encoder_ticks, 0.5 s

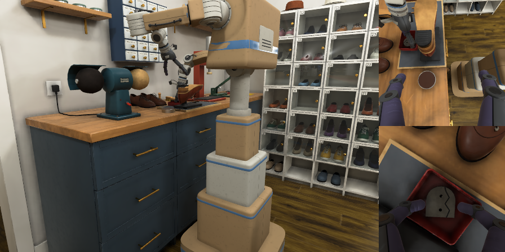R joints 66 4 -64 29 -61 -27 158, 546 -150 932, 23 13 -97, 50 -87 0, 53, tips 0 -36 136, 0 33 133. L joints 80 33 -71 108 -71 5 165, 372 66 1134, 0 -57 -82, -100 0 0, 126, tips 0 75 146, 0 -74 147. Torso joints 663. Base. Camera -510 1153 1135, 57 -79 -22, -81 -59 0
2799,2088,1319,2379,1349,1737,3846,53,0,-36,136,0,33,133,2954,2420,1236,3276,1238,2105,3922,126,0,75,146,0,-74,147,663,0,0,2048

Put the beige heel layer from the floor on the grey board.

2800,2120,1405,2473,1267,1651,3887,53,0,-35,134,0,35,134,2954,2420,1236,3276,1238,2105,3922,126,0,75,146,0,-75,147,663,0,0,2048
